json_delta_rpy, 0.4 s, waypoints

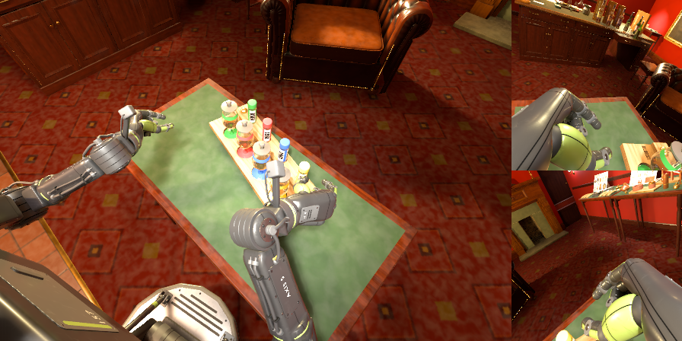R 519 -224 1052, 78 25 -57, 32 -95 2, 15, tips 15 25 124, 15 69 126, 7 43 74, -10 40 66, -21 40 59. L 524 233 992, 78 -27 -56, -32 -95 0, 16, tips 15 -25 124, 15 -68 126, 6 -44 74, -10 -40 66, -21 -39 59. Base. Camera 189 -252 1578, 47 26 -85, 50 -87 1

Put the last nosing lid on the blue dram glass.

{"done": true}
